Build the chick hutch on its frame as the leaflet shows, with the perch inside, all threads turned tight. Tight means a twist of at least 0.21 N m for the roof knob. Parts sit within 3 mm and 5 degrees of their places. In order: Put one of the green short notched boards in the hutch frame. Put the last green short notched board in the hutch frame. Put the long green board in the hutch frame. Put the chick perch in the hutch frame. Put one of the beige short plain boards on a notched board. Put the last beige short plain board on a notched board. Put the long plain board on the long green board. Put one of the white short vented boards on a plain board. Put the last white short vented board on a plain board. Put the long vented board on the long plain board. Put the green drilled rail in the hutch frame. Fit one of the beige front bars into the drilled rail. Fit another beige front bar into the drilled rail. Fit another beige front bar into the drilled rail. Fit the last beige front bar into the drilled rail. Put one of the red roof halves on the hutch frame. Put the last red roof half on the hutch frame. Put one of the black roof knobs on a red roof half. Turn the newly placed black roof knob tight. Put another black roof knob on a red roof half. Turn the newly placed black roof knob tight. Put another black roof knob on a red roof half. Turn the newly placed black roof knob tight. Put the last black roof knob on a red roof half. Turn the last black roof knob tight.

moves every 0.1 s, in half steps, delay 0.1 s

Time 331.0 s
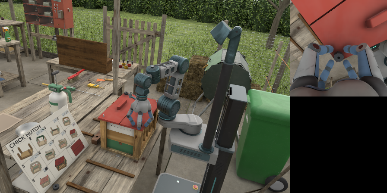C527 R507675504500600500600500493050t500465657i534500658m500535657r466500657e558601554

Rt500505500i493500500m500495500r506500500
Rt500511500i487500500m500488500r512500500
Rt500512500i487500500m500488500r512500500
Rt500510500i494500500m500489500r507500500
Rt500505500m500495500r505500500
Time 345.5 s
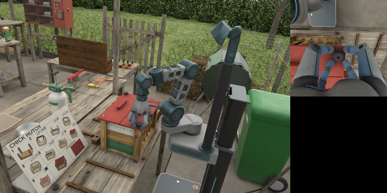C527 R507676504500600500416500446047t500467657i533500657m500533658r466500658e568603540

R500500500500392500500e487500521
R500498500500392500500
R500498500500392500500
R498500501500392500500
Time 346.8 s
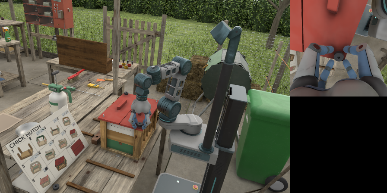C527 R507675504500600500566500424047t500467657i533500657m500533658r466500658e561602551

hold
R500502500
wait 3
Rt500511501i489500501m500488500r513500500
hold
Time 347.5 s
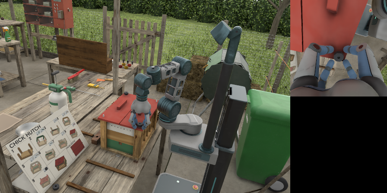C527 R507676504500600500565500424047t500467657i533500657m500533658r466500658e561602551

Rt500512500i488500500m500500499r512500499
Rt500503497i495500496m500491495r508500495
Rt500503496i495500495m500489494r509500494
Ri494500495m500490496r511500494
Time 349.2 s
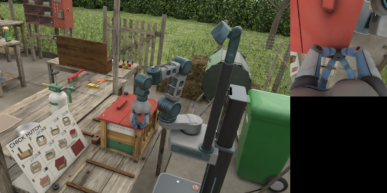C527 R507676503500600499560499420024t500476656i523500655m500519654r472500658e562602551

R499498503502520499500t500514494i479500489m500483491r528500486
R500498504502514499500t500516492i478500488m500483490r529500484
R498498505502510499500
Rt500519491i477500487m500483490r531500483
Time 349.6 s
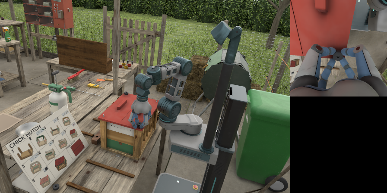C527 R507676503499600498553499415024t500474656i523500655m500517654r472500658e562602550

Ri476500486m500482489r532500482
R501500502500500500500t500520490i474499485m500481488r533499481
Rt500521490i474499485m500480488r534499481
Rt500521489i473499484m500479487r535499479
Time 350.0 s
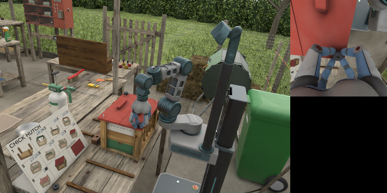C527 R507676503499600498555499416024t500475656i523500655m500517654r472500658e562602551

Rt500522489i472499483m500478486r537499478
Rt500519491i475499486m500480488r532499482
R499500503502506499500t500508497i489500495m500492496r514500494
R498498505504510498500t500499500i501500500m500501500r499500500
Rt500497500i503500500m500503500r497500500
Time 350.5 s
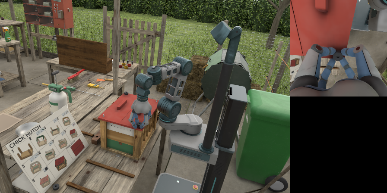C527 R507676503499600498554499416025t500474656i523500655m500518654r472500658e562602551

Rt500496500i504500500m500504500r496500500
R499498503
Rt500499500
R500496500500502500500
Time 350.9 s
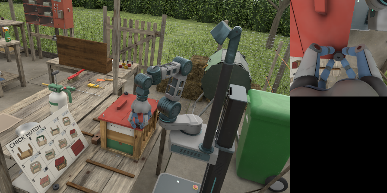C527 R507676503500600499551500414034t500470656i527500655m500523654r467500658e562602550

R500494500
hold
hold
Rt500500501i501500502m500503503r505500499
Rt500509501i492500502m500496503r513500499
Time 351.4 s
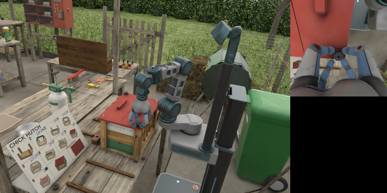C527 R507675503500600499550500413033t500470656i527500655m500523654r467500658e562602550

Rm500499502
Rt500506500i496500500m500497501r505500500
Rt500499500i501500500m500501500r504500500
Rt500508496i486500493m500487494r511500494
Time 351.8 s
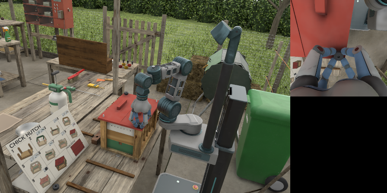C527 R507675503500600499550500413028t500476658i524500658m500522658r477500658e562602550

Rt500518491i471500485m500473485r525500486
Rt500522488i466500480m500469481r529500482
Rt500518491i471500484m500474485r525500486
R500498500500518500500i472500484
R500498500500540500500
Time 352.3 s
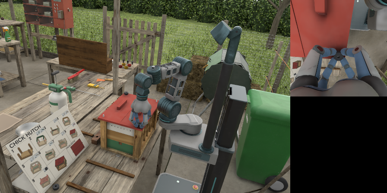C527 R507675503500600499549500413023t500478657i522500657m500520657r480500656e562602550

R500498500500566500500
R500498500499588498500t500519490i470500482m500473483r526500484
R500498500499598498500t500521488i467500479m500469480r530500481
R502498499500600500500t500524487i464500476m500466477r533500478
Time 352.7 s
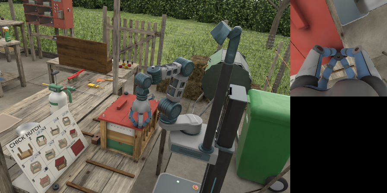C527 R507675504500600499496499400023t500478657i522500657m500520656r480500656e564602548

R502498499500600500500t500525486i462500474m500465475r534500476
R502498499500600500500
R502498499500600500500
R502498499499602498500
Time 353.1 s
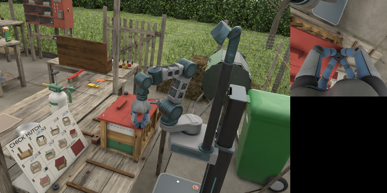C527 R507675504499600499429499430023t500478656i522500657m500520656r480500656e567603544

R502498499499602498500
R503498497500600500500
R503498497500600500500e518500468
R503498497500600500500
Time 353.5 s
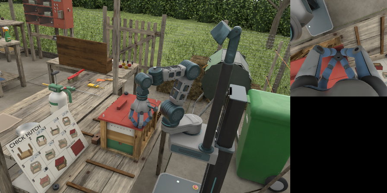C527 R507675504499600499400499498023t500478656i522500657m500520656r480500656e570603539

R503498497500600500500
R501498497500598500500
R500498496499578498500
R500498496500554500500
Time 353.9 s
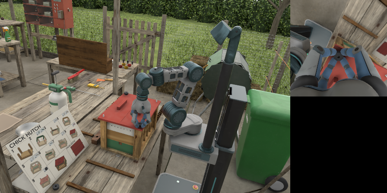C527 R507675504499600500425500566023t500478656i522500657m500520656r480500656e574603532

R500498496500540500500
R500498496498536501500
R500498496498536501500
R500498496500536500500
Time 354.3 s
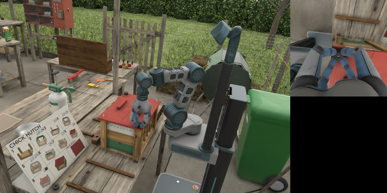C527 R507675504499600499449500586023t500478656i522500657m500520656r480500656e575603529

R500498496500536500500
R500498496500536500500
R500498496500538500500
R498498496500538500500m501464476r534500477
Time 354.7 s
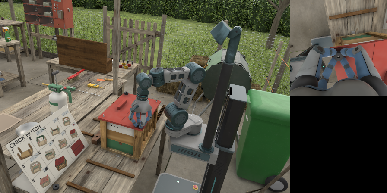C527 R507675504499600500475500597023t500478656i522500657m500520656r480500656e576603527

R498498496498536501500
R498498496498536501500m501464475
R498498496500538500500m501464475
R498498496500538500500m501464475
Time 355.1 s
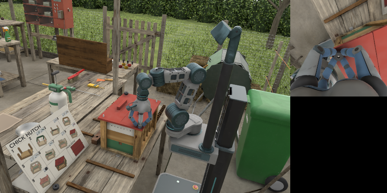C527 R507675504499600500502500600023t500478656i522500657m500520656r480500656e576602525

R498498496500530500500m501464475
R498498496498520501500m501464475
R500500500500500500500t500524487m501464475
Rm501464475
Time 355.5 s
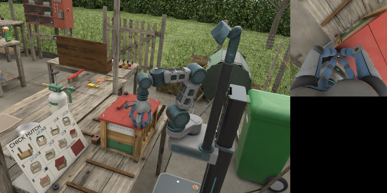C527 R507675504499600500520500598023t500478656i522500657m500520656r480500656e577602523

Rm501464476
Rm501464476
Rm502464475
Rt500522488i465500477m501467478r531500479
Rt500510496i483500492m501484492r515500493
R500500500500498500500t500499500i501500500m500501500r499500500
Rt500497500i503500500m500503500r497500500
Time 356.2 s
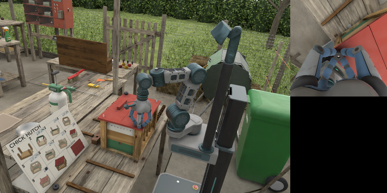C527 R507675504500600500517500599024t500477657i522500657m500520657r479500656e576602524

Rt500496500i504500500m500504500r496500500
Rt500491500i509500500m500511500r490500500
Rr490500501
Rr493500501
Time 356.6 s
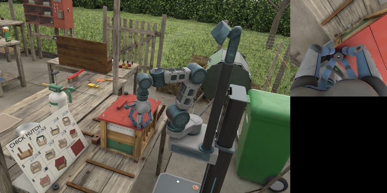C527 R507675504500600500516500599039t500470657i529500658m500528657r472500657e576602524

hold
R499482503
R496460506t500500501
R487458525500482500500m500500501
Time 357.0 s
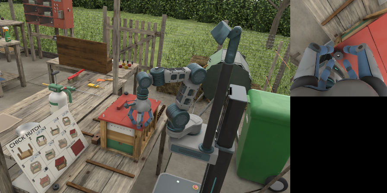C527 R507673504499600500516500599047t500467657i533500658m500533657r468500658e577602524

R476470545500454500500
R469482562499436498500
R465490568499432498500
R464494571502432499500
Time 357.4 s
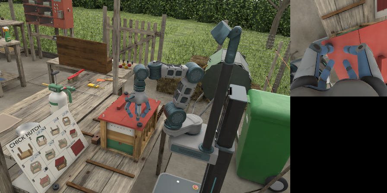C527 R502667515500600500481500598047t500467658i533500658m500533658r468500658e574602527

R462494572502432499500
R463494574500432500500
R461498574500432500500
R461498574500432500500
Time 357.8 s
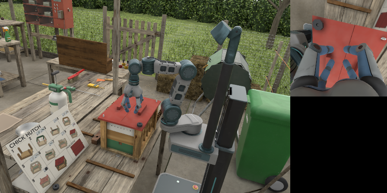C527 R493665531500600500435500576047t500467658i533500658m500533658r468500658e566602534

R462500572500432500500
R463500574500432500500
R463500574501432502500
R462500572501432502500
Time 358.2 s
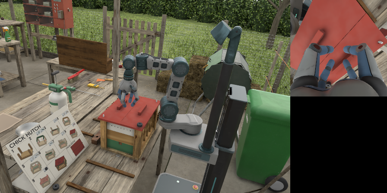C527 R484665549500600500404500528047t500467658i533500658m500533658r468500658e556600545

R464500571500432500500
R464500571500432500500
R462500572501432502500
R462500572501432502500
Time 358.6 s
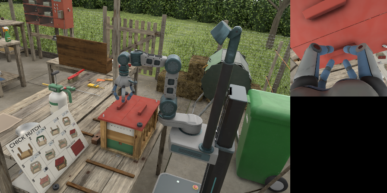C527 R477665562500600500401500484047t500467658i533500658m500533658r468500658e549600552

R464500571501432502500
R464502571501432502500
R464500573503432503500
R464500571504432505500
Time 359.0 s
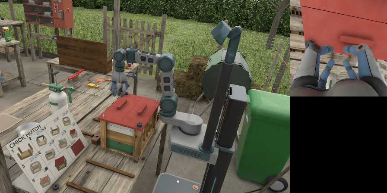C527 R469666578500600500422500437047t500467658i533500658m500533658r468500658e540601561

R463500569504432505500
R463502569504434505500
R465506568504434505500
R470514559505432502500
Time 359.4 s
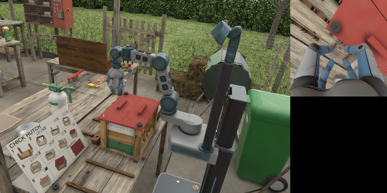C527 R460666593496600502462500407047t500467658i533500658m500533658r468500658e533604570

R474524551504432498500
R476546544501450497500
R478572540498474496500
R486598528498492495500
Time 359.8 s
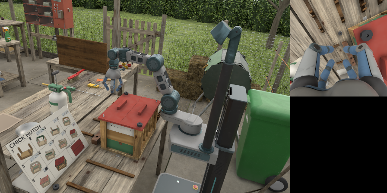C527 R455674604497600501503502400047t500467658i533500658m500533658r468500658e525609578

R494616511498498496500
R498620501499500498500
R502616499
R502594499
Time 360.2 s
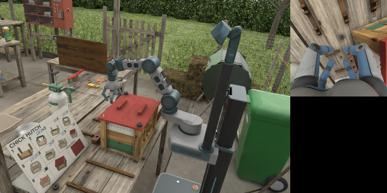C527 R453698607500600500506500400047t500467658i533500658m500533658r468500658e519614582

R502564499
R502532499
hold
hold
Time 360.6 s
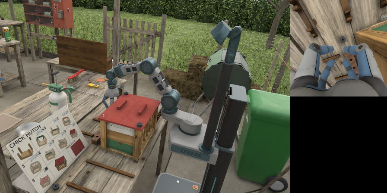C527 R454710607500600500506500400047t500467658i533500658m500533658r468500658e516617584

R500500500
hold
hold
hold
R510518502
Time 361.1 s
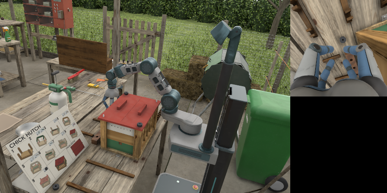C527 R454711607500600500506500400047t500467658i533500658m500533658r468500658e516617584

R521540508500498500500
R529560511500496500500
R531572510500494500500
R524572505
